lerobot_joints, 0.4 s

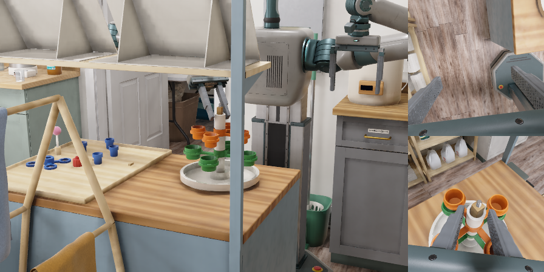R joints 103 35 -99 126 -119 53 58, 597 10 217, 48 51 -71, 72 -69 0, 43. L joints 123 72 -94 122 -66 108 -127, 428 401 303, 0 0 -100, 0 -100 0, 128. Torso joints 725. Base. Camera 2226 708 618, -88 -41 -26, -42 91 0
{"right_j1.pos": 103.4, "right_j2.pos": 34.7, "right_j3.pos": -99.0, "right_j4.pos": 125.5, "right_j5.pos": -118.9, "right_j6.pos": 52.9, "right_j7.pos": 58.2, "right_grip.pos": 34, "left_j1.pos": 123.0, "left_j2.pos": 71.7, "left_j3.pos": -93.6, "left_j4.pos": 121.6, "left_j5.pos": -66.0, "left_j6.pos": 107.7, "left_j7.pos": -126.6, "left_grip.pos": 100, "t1.pos": 724.9, "forward.pos": 0.0, "left.pos": 0.0, "turn_left.pos": 0.0}

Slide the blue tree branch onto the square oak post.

{"right_j1.pos": 108.4, "right_j2.pos": 43.9, "right_j3.pos": -100.0, "right_j4.pos": 129.3, "right_j5.pos": -109.4, "right_j6.pos": 54.1, "right_j7.pos": 53.8, "right_grip.pos": 34, "left_j1.pos": 122.9, "left_j2.pos": 71.6, "left_j3.pos": -93.6, "left_j4.pos": 121.6, "left_j5.pos": -66.0, "left_j6.pos": 107.7, "left_j7.pos": -126.6, "left_grip.pos": 100, "t1.pos": 725.3, "forward.pos": 0.1, "left.pos": 0.0, "turn_left.pos": 0.0}
